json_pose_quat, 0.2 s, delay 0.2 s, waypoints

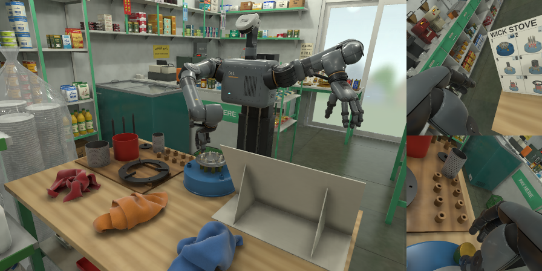R 506 4 125, -1 1 -100, -63 -77 0, 37, tips 20 24 123, 26 79 125, 6 76 125, -13 40 67. L 398 521 333, 0 0 -100, -70 -71 0, 96, tips 17 13 122, 29 -106 123, 6 -107 125, -18 -107 121. Camera 1417 637 579, -78 -53 -33, -57 82 2
{"right": {"position": [0.506, 0.004, 0.125], "rotation": [0.002, -0.942, 0.336, 0.005], "gripper": 0.037, "thumb": [0.020, 0.024, 0.123], "index": [0.026, 0.079, 0.125], "middle": [0.006, 0.076, 0.125], "ring": [-0.013, 0.040, 0.067]}, "left": {"position": [0.398, 0.521, 0.333], "rotation": [0.002, -0.925, 0.380, 0.000], "gripper": 0.096, "thumb": [0.017, 0.013, 0.122], "index": [0.029, -0.106, 0.123], "middle": [0.006, -0.107, 0.125], "ring": [-0.018, -0.107, 0.121]}}

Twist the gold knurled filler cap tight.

{"right": {"position": [0.505, 0.007, 0.124], "rotation": [0.001, -0.992, 0.124, 0.005], "gripper": 0.044, "thumb": [0.015, 0.015, 0.124], "index": [0.027, 0.076, 0.125], "ring": [-0.013, 0.041, 0.067]}, "left": {"position": [0.398, 0.523, 0.332], "rotation": [0.001, -0.923, 0.384, 0.001]}}
